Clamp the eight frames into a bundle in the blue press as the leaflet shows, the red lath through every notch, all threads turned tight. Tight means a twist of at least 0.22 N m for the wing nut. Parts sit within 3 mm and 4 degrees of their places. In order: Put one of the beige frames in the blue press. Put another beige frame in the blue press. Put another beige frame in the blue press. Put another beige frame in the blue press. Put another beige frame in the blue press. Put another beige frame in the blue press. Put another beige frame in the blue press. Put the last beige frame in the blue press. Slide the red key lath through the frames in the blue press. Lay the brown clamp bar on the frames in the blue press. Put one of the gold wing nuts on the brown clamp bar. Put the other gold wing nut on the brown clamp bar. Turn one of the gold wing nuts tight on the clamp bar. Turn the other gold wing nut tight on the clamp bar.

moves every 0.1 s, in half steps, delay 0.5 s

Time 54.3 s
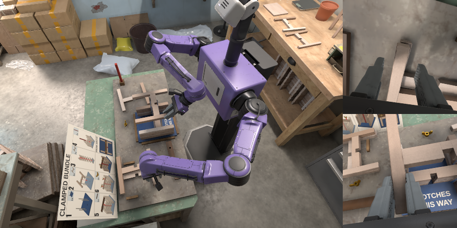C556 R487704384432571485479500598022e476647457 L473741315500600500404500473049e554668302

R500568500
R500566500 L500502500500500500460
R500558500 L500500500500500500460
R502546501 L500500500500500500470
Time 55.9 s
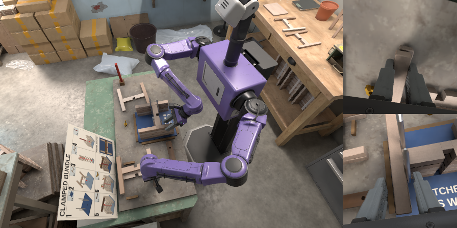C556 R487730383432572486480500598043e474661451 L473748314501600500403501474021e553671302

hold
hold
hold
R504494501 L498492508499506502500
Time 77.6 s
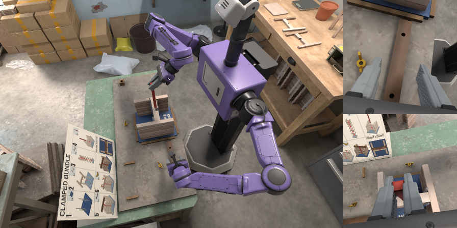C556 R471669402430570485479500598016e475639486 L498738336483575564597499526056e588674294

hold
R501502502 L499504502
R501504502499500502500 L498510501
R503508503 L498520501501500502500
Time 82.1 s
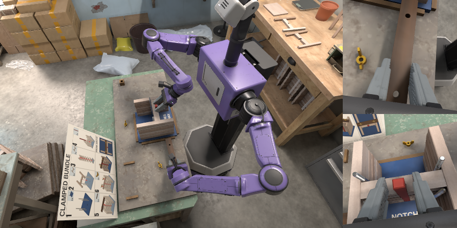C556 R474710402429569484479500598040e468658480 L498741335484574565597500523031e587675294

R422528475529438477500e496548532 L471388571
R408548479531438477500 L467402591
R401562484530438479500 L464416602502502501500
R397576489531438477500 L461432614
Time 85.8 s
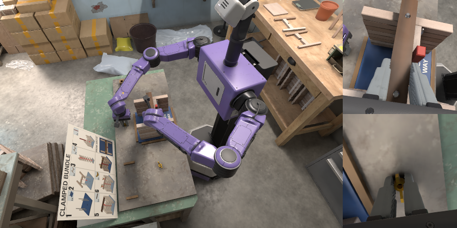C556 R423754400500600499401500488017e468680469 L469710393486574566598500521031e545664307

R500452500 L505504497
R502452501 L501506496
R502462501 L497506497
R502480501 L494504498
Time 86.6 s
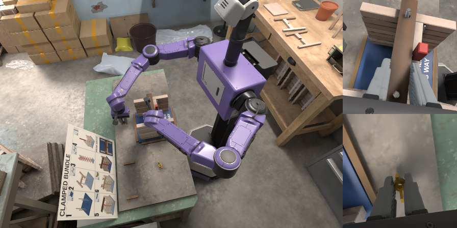C556 R423746401500600499401500488017e467676470 L469712393485574566598501521031e545665307

L505504505
L507504504
L508504500
L504504499
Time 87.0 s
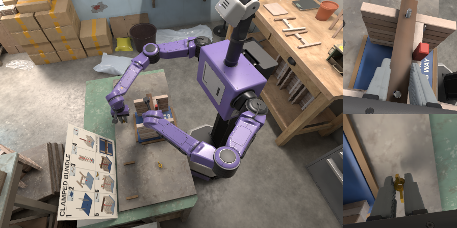C556 R423744401500600499401500488017e467675471 L469712393486574566598500521031e544665308

L501504498499500498510
L501504498499500498508
L498500499
hold
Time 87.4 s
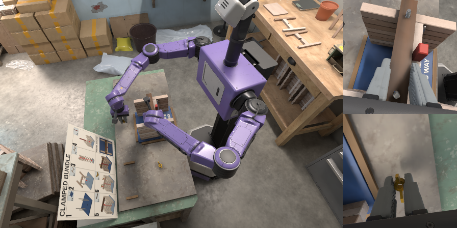C556 R423744401500600499401500488017e467675471 L469712393485574566598501521031e545665307

hold
hold
hold
R507488498 L500492500
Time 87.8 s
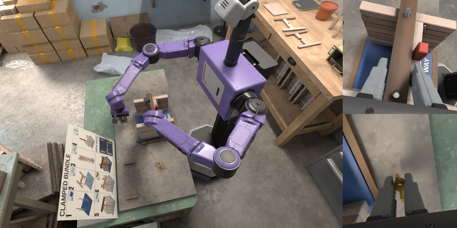C556 R423744401500600499401500488017e467675471 L469713393486574565598500521039e544665307

R516474496e498494506 L501484498
R528450495 L502470492498500499500e507490496
R542430497502502501500 L505462483494498498500
R557408503502504501500 L511464458485492494500
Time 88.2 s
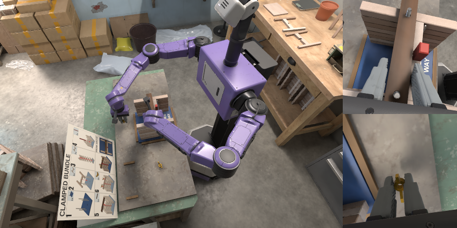C556 R423744401500600499401500488017e467675471 L469713393486574565598500521039e544665308

R570394509501506498500 L515474429476488489500
R577390521501508498500 L518498395465482484500
R580394534501508498500 L518522372457478482500
R583404547501510498500 L517548362453474481500
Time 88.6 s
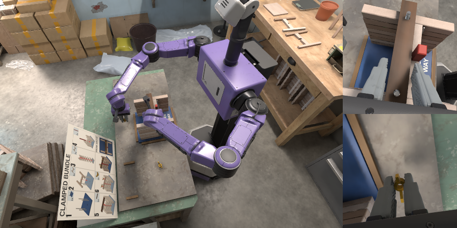C556 R426738400500600499401500488017e467673472 L469709392486575565598500521039e545663307

R586414558501510498500 L513566359453474481500
R592424560501512498500 L513584367456476480500
R590436557502512499500 L513596375458478480500
R579454544502510499500 L518608389461480483500
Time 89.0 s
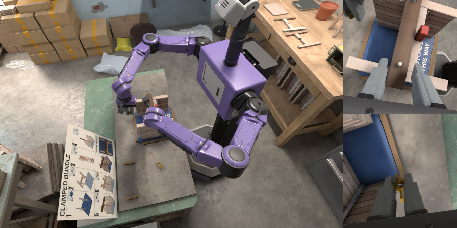C556 R438720402499600499400499491017e467664480 L472706379487585552596497529039e549658306

R563470529502508499500 L518612401464482486500
R540486515 L519604420470486488500
R521496506 L518590441478490490500
L512564464487494494500
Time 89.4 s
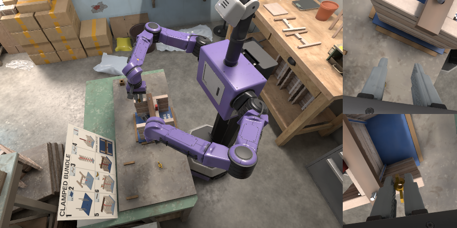C556 R453705412499600499400499498017e469656493 L475718355491596525589496545039e554653304

R502502501 L507540481492496498500
L504518493
hold
L500502500
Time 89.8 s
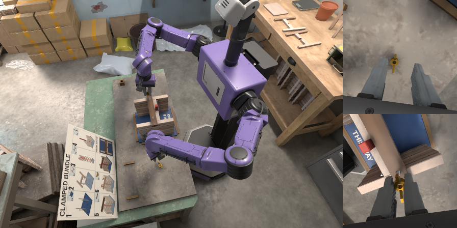C556 R464700417499600500400499502017e471654500 L478737338499600505584498554039e553655304

hold
hold
R500502500 L498506499
R502506501 L498514499
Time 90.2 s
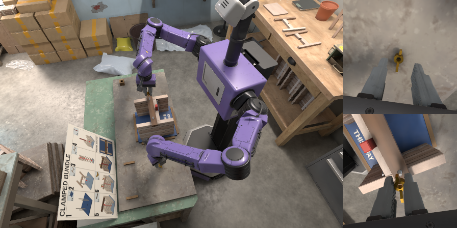C556 R464700417500600500400500502017e471654500 L480744335501600500583499556039e551658304

R502514501 L498528499
R500522500 L498538499499502502500
R500526500499500498500 L498542499
R500526500 L498540499
R500520500 L500528500
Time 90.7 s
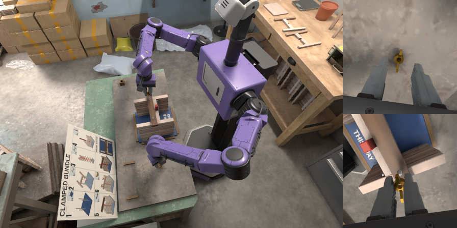C556 R464700417500600500400500502017e471654500 L479744335501600500583499556039e551658304

R500516500 L500516500
R500514500 L500506500
R502516501 L500502500500500500461
R500516500
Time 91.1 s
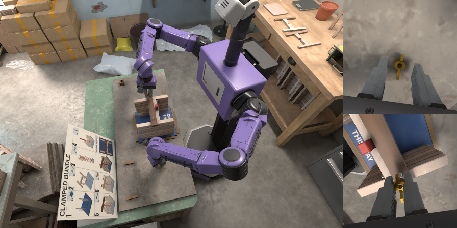C556 R464704417500600500400500502017e471655500 L479750334500600500583500556039e550661305

R500516500
R500512500
R500508500
R500504500
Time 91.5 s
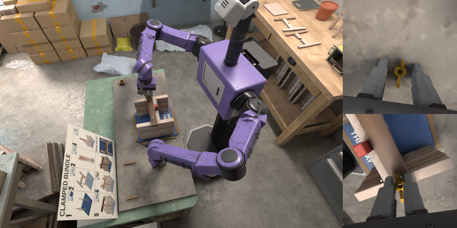C556 R464707417501600500400501502017e471657501 L479754334500600500583500556039e549662305

L500498500
L500492500
L500480500
L500464500
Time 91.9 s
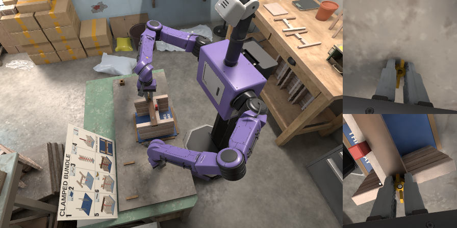C556 R464710417501600500400501502017e470658501 L479754334500600500583500556017e549662305

L500452500
L498454499
L498464499
hold
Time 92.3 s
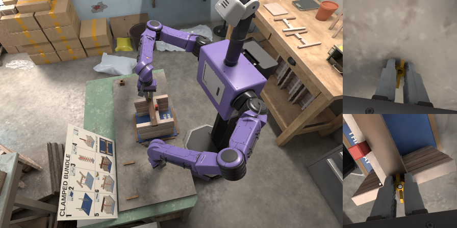C556 R464710417501600500400501502017e471658501 L479753334500600500583500556017e549662305

L500492500
hold
L500500500
hold
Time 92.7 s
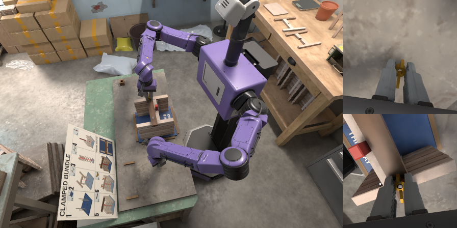C556 R464710417501600499400501502017e471658501 L479746334500600500583500556017e551659305

R500504500500508500500
R500504500500548500500
R500502500502592501500e496520499
R500502500502624501500
R501500498502626501523
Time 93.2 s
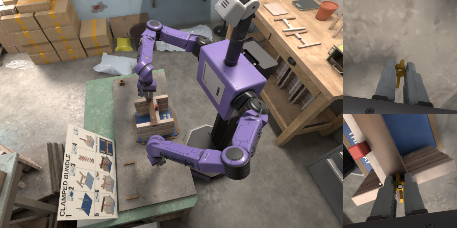C556 R464710417501600500400501502017e471658501 L479744334500600500583500556017e551658305

R501500498500590500500
R502500499500546500500
hold
R500498500
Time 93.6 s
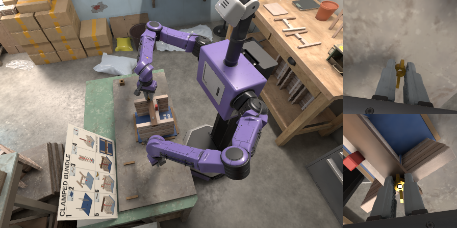C556 R464710417500600500406500535017e470659501 L479744334500600500583500556017e551658305

R500490500
R496482499
R473482493
R449490490
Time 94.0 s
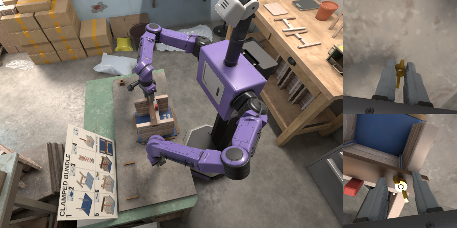C556 R464710417500600500435500576040e470662500 L479744334500600500583500556017e551658305

R439498502
R448502523
R475502547
R500500560
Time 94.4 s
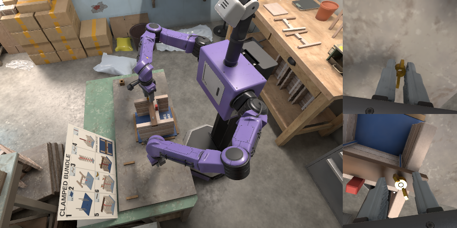C556 R464708417500600500435500576040e470661500 L479744334500600500583500556017e551658305

R533500561
R555500548
R567500522
R562500494
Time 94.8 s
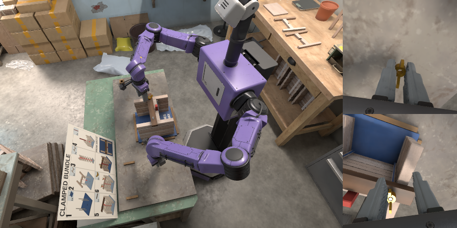C556 R454707418501600500435500576041e470660499 L479744334500600500583500556017e551658305

R539500463
R515500444e479504449
R482500437
R457500443
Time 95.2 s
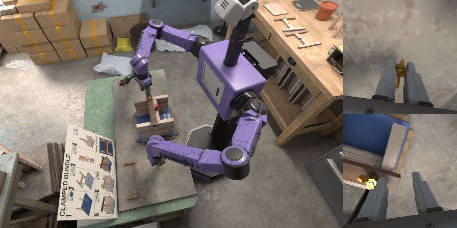C556 R460708428500600500435500576040e473661509 L479744334500600500583500556017e551658305

R438500462498492499500
R435502487498484499500
R446502515498472499500
R464500534499462502500
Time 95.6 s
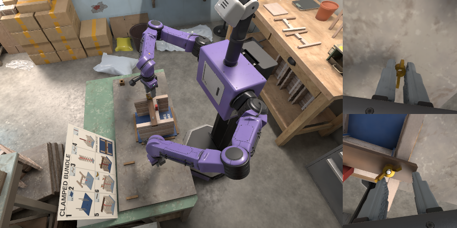C556 R466708422500600500435500576040e472661506 L479744335500600500583500556017e551658305

R487500546499456502500
R511500553499454502500
R531500548500454500500
R543500534500452500500
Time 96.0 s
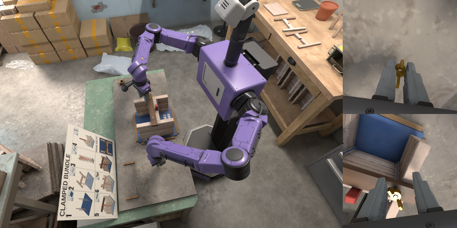C556 R456708416501600500431501572041e469661498 L479744334500600500583500556017e551658305

R547500509500452500500
R544500483501454498500
R533500455501454498500
R522500435501454498500
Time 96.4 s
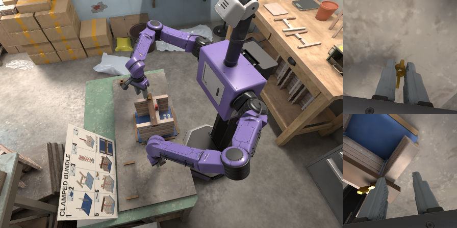C556 R454708423500600500414500551040e471660504 L479744334500600500583500556017e551658305

R504500424500452500500
R487498424500454500500
R471500440500454500500
R458500462498454499500
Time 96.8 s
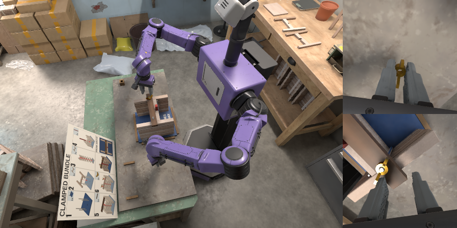C556 R462708424500600500403500524040e473659508 L479744335500600500583500556017e551658305

R454502494498454499500
R455500519498454501500
R464500540499454502500e505504535
R478500552499454502500e508504546
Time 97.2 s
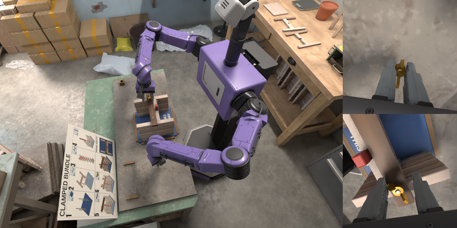C556 R462708412501600500400501495041e470657497 L479744334500600500583500556017e551658305

R498500553500454500500
R519500545500454500500
R541500524500454500500
R558500501500454500500
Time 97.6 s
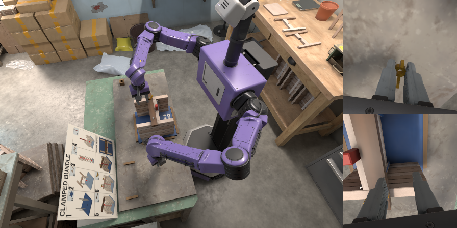C556 R455708411501600500406501467041e469655492 L479744334500600500583500556017e551658305

R566500477501452498500
R563500459501452498500
R551498443500454500500
R533500439500454500500
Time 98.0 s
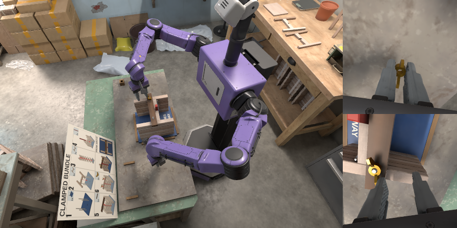C556 R454708419500600499419500442040e471656501 L479744334500600500583500556017e551658305

R504500445500454500500
R480500459500454500500
R458500478498454499500
R448500494498454499500
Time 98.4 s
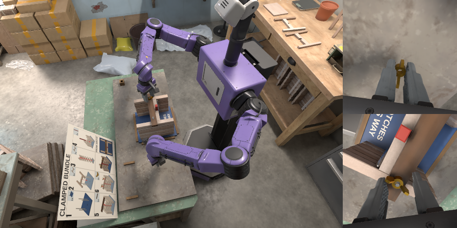C556 R465708415501600500440500420040e471654500 L479744335500600500583500556017e551658305

R446502515498454499500
R455502529500454500500
R478500542500454500500
R506500547500454500500
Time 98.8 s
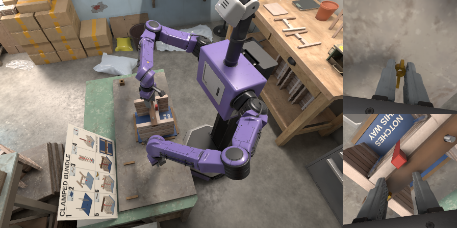C556 R466708406500600500465500406041e470652490 L479744334500600500583500556017e551658305

R536498545499454502500
R556500540500454500500
R571500528500454500500e509502529
R571500515502454499500e504502516
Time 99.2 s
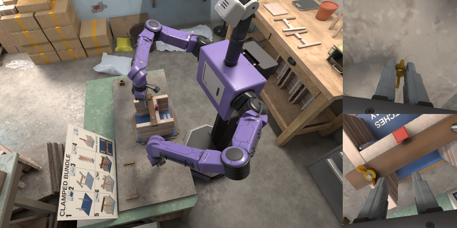C556 R457708408501600500493500400040e470652491 L479744334500600500583500556017e551658305

R529502506502454499500
R482504505500456500500
R467510506500470500500
R483510508
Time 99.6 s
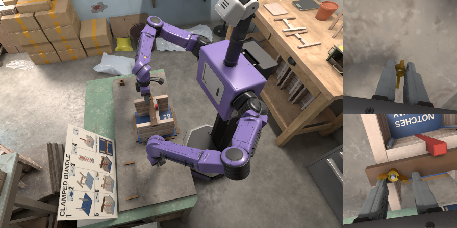C556 R463708416500600499521499402040e472651499 L479744334500600500583500556017e551658305

R500508506
R505502503500500500500
hold
R501500498
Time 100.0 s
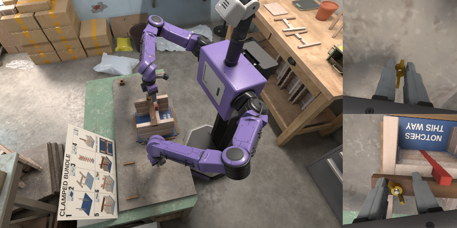C556 R467709417500600500548500412040e472651501 L479744334500600500583500556017e551658305

hold
R500500500500500500495
hold
R502500501500500500495
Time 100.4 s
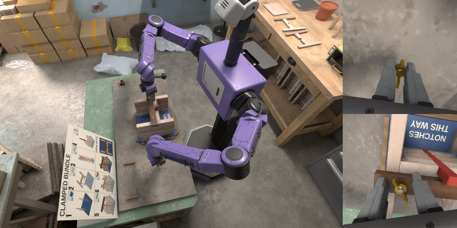C556 R466710418500600500551500414040e473652502 L479744334500600500583500556017e551658305

R500500500
R500500500500500500495
hold
R500500500500500500495
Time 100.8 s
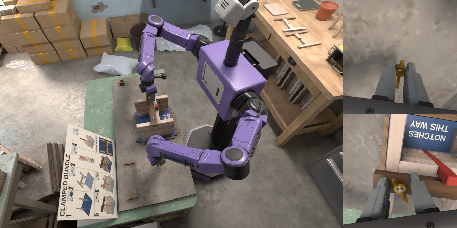C556 R466710418500600500551500414035e473652502 L479744334500600500583500556017e551658305

hold
R500500500500500500495
hold
R502500499500500500495
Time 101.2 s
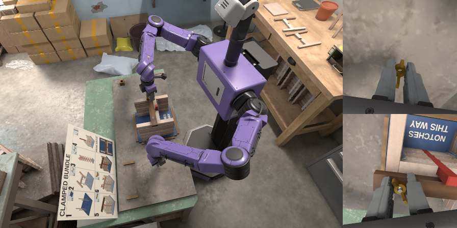C556 R466710418500600500551500414025e473652502 L479744334500600500583500556017e551658305

hold
R502500499500508500500
R503500495501548498500
R504500493501594498505
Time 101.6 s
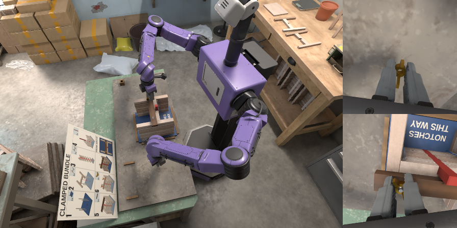C556 R466710418500600500551500414017e473652502 L479744335500600500583500556017e551658305

R503500488500630500500
R501500488500642500500
R499500487500644500500e492520492
R497500489500644500500e492520492
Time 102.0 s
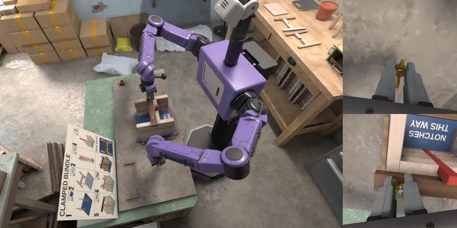C556 R466710418500600500548500412017e473652502 L479744334500600500583500556017e551658305

R495500488500644500500e492522492
R492500490500644500500e493518494
R492500492500644500500e493522494
R491500494500644500500e494522498
